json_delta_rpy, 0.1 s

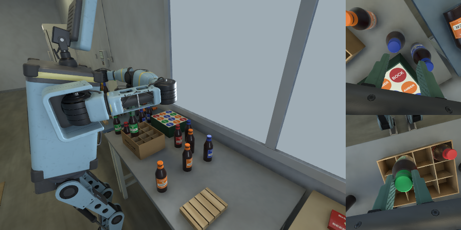R 307 -6 1052, -18 0 -98, -1 100 0, 29. L 529 298 996, -5 7 -100, 76 65 1, 47. Base. Camera -25 -883 1444, 54 73 -42, 80 -60 -3

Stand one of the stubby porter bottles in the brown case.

{"right": {"position": {"x": -0.1, "y": 0.2, "z": -6.7}, "grip": 0.00}}
